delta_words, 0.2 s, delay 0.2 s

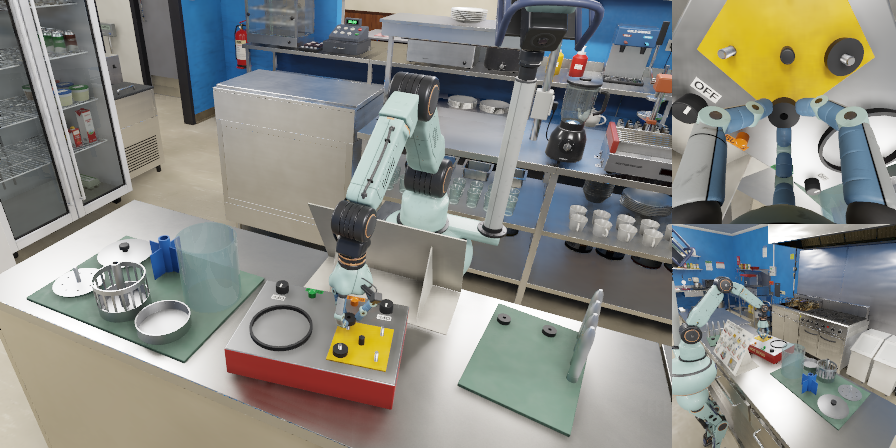R 52 727 828, 0 100 0, -100 0 -6, 27, tips 0 -22 146, 19 11 145, -18 10 146. Base. Camera 852, 2 50 86, 100 -3 0

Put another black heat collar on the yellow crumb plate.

R down 7 close 14t500512494i487491493m513490493 B500500500
